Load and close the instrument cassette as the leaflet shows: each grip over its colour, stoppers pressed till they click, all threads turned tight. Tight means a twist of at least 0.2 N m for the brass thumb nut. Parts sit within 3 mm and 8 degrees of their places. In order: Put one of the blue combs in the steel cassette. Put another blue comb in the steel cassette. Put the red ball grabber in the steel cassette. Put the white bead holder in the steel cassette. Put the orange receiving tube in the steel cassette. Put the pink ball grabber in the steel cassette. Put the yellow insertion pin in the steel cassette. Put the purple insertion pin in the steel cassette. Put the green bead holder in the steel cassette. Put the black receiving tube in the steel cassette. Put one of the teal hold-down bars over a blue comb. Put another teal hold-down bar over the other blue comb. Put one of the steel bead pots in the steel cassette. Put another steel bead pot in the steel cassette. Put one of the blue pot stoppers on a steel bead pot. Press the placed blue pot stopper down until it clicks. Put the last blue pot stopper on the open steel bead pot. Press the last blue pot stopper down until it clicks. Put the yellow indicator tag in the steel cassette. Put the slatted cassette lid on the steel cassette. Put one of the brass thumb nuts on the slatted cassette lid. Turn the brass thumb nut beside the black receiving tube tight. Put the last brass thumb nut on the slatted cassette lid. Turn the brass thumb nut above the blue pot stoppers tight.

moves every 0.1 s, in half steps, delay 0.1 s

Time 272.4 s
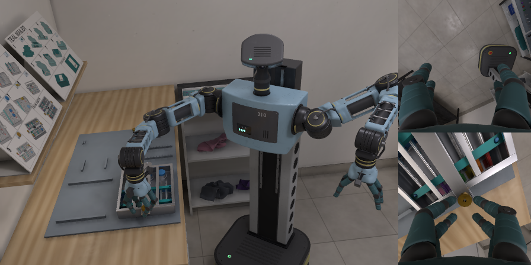C531 R436726501500600500597500477029t518477631i519523631m481523631r481477631e447683576 L618716493500600500415499553112t519566631i519434631m481434631r481566631e659651557

R523498506500348500500e496500505
R521498510500348500500e494498509
R519500514499350498500e489502512
R517502517499350498500e487504516
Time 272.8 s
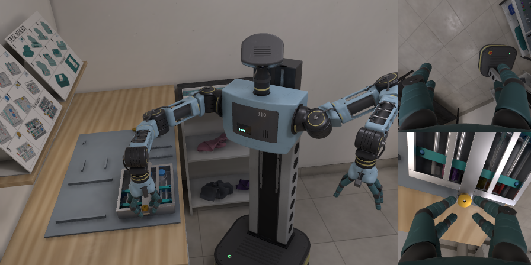C531 R440726502500600500582500557029t518477631i519523631m481523631r481477631e445683577 L618717493500600500415499553112t519566631i519434631m481434631r481566631e659651557

R514502520500358500500e487502516
R509502520500372500500t500506500i500496500m500495500r500504500e487502516
R506500515500408500500
R502500510500444500500t500506499i500496500r500504500
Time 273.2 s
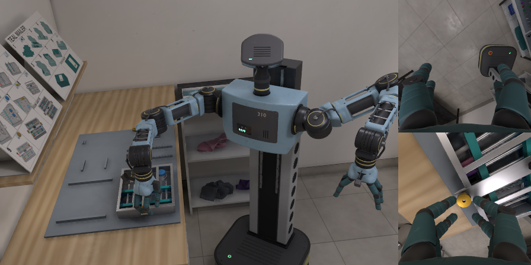C531 R442727504500600500525500597024t518480632i519521631m481520631r481480631e443683580 L618716493500600500415499553112t519566631i519434631m481434631r481566631e659651557

Rt500500499i500496500m500495500r500504500
R502500506500490500500i500496500r500504500
Rt500508498i500492498m500493498r500507498
Rt500515496i500484494m500485494r500515494
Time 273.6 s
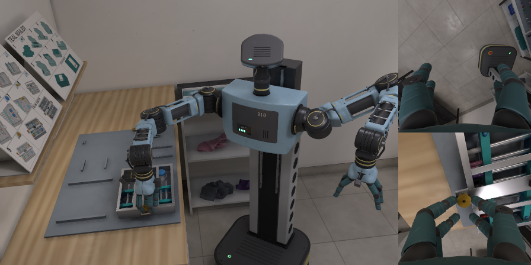C531 R442727505499600500513500599022t518480631i519518631m481515631r481485630e443683581 L618716493500600500415499553112t519566631i519434631m481434631r481566631e659651557

Rt500520493i500478490m500479490r500520490
Rm500484492r500516492
R498498501499516498500t500518493i500477490m500489494
R498498497499544498500r500510495
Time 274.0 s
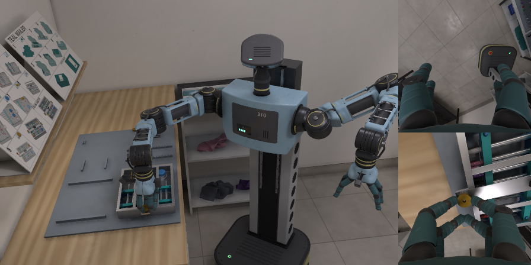C531 R442727504500600500513500599019t518482631i519517631m481505627r481494627e443683580 L618717493500600500415499553112t519566631i519434631m481434631r481566631e659651557

R494498492500580500500i500478490m500490495
R492500489500616500500
R488500486500640500500e516498477
R484500487500654500500t500516494i500479491m500491496r500509496e515496480
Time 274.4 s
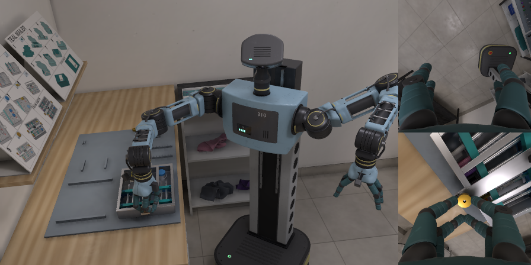C531 R441727502500600500562500578018t518482631i519517631m481505627r481494627e445683578 L618717493500600500415499553112t519566631i519434631m481434631r481566631e659651557

R480498492500658500500e515494483
R478498496500658500500e510498486
R476498500500658500500m500492496r500508496e509498492
R476498504500660500500
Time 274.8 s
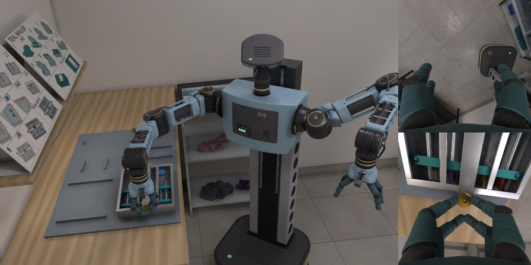C531 R438727501500600500600500503019t518482631i519517631m481505627r481494627e446683576 L618717493500600500415499553112t519566631i519434631m481434631r481566631e659651557

R476498512500660500500t501515495i500480492m500493496r500507497
R479500515500660500500i500481492
R482500520500658500500t500514495
R487500524500658500500t500513495i500481492m500494497r500506497e484504516
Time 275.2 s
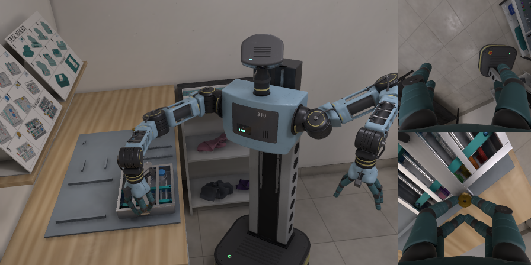C531 R434727502500600500566500425019t519483631i519518631m481505627r481493627e445684577 L618716493500600500415499553112t519566631i519434631m481434631r481566631e659651557

R491498526500658500500t500512496i500482493m500495498r500505498
R495500525500660500500i500483493m500496498r500504498
R501500526502660499500t500511496
R505500525502660499500m500496498
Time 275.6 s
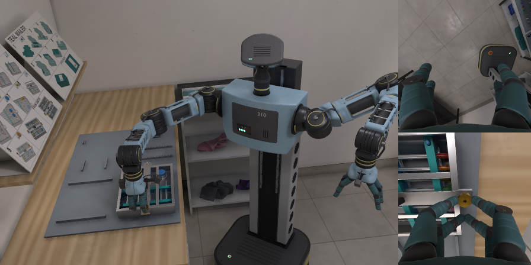C531 R433727506500600500486500401019t519483631i519518631m481506627r481493627e443685581 L618716493500600500415499553112t519566631i519434631m481434631r481566631e659651557

R509500523500660500500i500484493m500497498e486508522
R515498521500660500500
R517500517500660500500i500483493m500496498
R519500514500658500500t500513495i500482492m500494497r500506497
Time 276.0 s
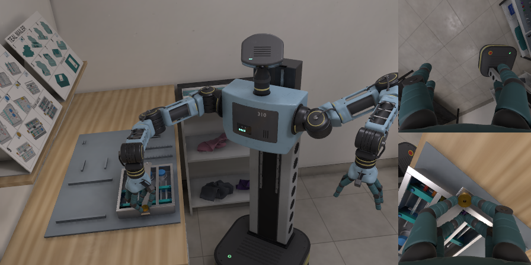C531 R435727509500600500421500439019t518482631i519518631m481506627r481493627e441686583 L618716493500600500415499553112t519566631i519434631m481434631r481566631e659651557

R522500507500658500500t500514495i500480492m500493497r500507497
R522498504500660500500e502508499
R523498498499660498500m500492497e504506495
R520498494499660498500e508506490
